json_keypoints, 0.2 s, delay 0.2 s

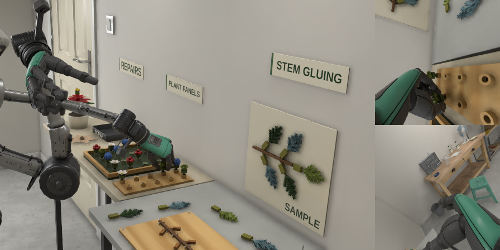R 358 -451 1224, 73 -58 -35, -65 -75 -10, 96, tips 15 -12 123, 21 106 124, 4 106 125, -13 107 122, -28 104 102. L 684 37 839, 29 45 -85, -84 54 0, 9, tips 15 -28 125, 15 -61 127, 6 -43 74, -10 -41 66, -21 -39 59. Base. Camera 271 -1342 1414, 32 90 -28, 94 -33 3
{"right": {"points": [270.0, -381.3, 1265.6, 395.5, -407.7, 1229.4, 320.1, -495.1, 1217.6], "thumb": [14.9, -12.0, 123.1], "index": [21.1, 105.7, 124.2], "middle": [3.9, 106.3, 125.3], "ring": [-12.6, 106.7, 121.6], "little": [-28.1, 104.4, 102.2]}, "left": {"points": [649.8, -16.4, 941.2, 671.9, 44.9, 839.4, 696.3, 29.1, 839.3], "thumb": [14.9, -28.1, 124.7], "index": [15.2, -61.1, 126.7], "middle": [6.4, -43.3, 74.3], "ring": [-10.2, -40.5, 65.8], "little": [-21.2, -38.9, 59.4]}, "base": [0.0, 0.0, 0.000]}

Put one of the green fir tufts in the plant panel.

{"right": {"points": [269.9, -381.1, 1265.6, 395.4, -407.6, 1229.5, 320.0, -494.9, 1217.6]}, "left": {"points": [650.1, -16.3, 941.7, 676.0, 42.6, 840.0, 692.8, 31.8, 839.9], "thumb": [16.9, -45.6, 118.6], "index": [18.5, -42.3, 118.9], "middle": [6.4, -43.3, 71.3], "ring": [-10.2, -40.5, 62.8], "little": [-20.7, -38.9, 56.9]}, "base": [0.0, -0.1, 0.000]}
